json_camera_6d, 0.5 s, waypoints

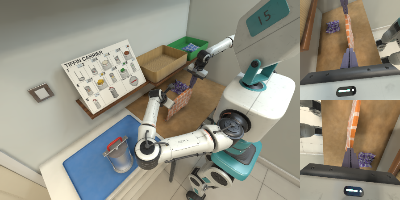R 313 -104 1044, -6 65 76, -71 -57 42, 2. L 136 19 918, 41 16 90, 71 56 -42, 2. Base. Camera 900, -5 -73 -69
{"right": {"position": [0.313, -0.104, 1.044], "rotation": [-0.705, 0.509, -0.493, -0.706, -0.568, 0.423], "gripper": 0.002}, "left": {"position": [0.136, 0.019, 0.918], "rotation": [0.574, -0.811, -0.118, 0.709, 0.563, -0.424], "gripper": 0.002}, "base": [0.000, 0.000, 0.000]}

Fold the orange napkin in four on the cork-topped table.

{"right": {"position": [0.342, -0.057, 1.053], "rotation": [-0.703, 0.515, -0.490, -0.711, -0.528, 0.465], "gripper": 0.003}, "left": {"position": [0.165, 0.067, 0.927], "rotation": [0.547, -0.832, -0.097, 0.711, 0.522, -0.471], "gripper": 0.003}, "base": [0.000, 0.000, 0.000]}
